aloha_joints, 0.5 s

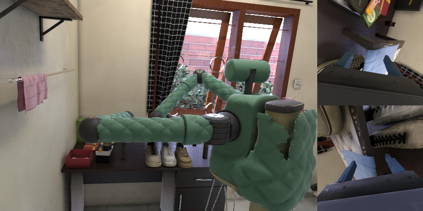R joints 114 7 -123 112 69 -86 48, 725 55 949, 59 -39 -71, -59 39 -71, 84. L joints 89 58 -96 114 61 -43 -55, 827 212 950, 59 -39 -71, 59 -39 71, 84. Torso joints 628. Base. Camera -454 1101 1457, 72 -67 -19, -67 -74 6
[1.545, 1.013, -1.682, 1.992, 1.072, -0.753, -0.960, 0.76, 1.995, 0.129, -2.151, 1.946, 1.212, -1.509, 0.842, 0.77, 0.628, 0.000, 0.000, 0.000]

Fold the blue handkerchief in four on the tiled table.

[1.572, 0.994, -1.646, 1.973, 1.135, -0.792, -0.993, 0.40, 2.030, 0.165, -2.123, 1.942, 1.234, -1.509, 0.788, 0.40, 0.633, 0.000, 0.000, 0.000]
